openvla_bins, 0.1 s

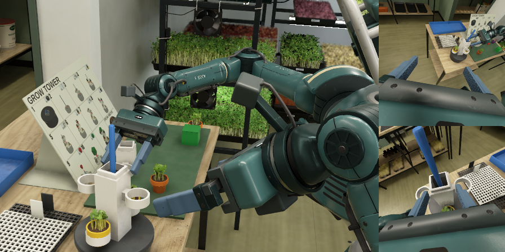R -147 80 1035, -39 81 -43, -89 -22 39, 64. L 12 70 569, -67 27 70, 63 -29 72, 110. Base. Camera 737, 4 -91 -41

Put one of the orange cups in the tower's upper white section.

133 121 142 128 140 133 147 128 128 128 128 128 128 255 128 128 128
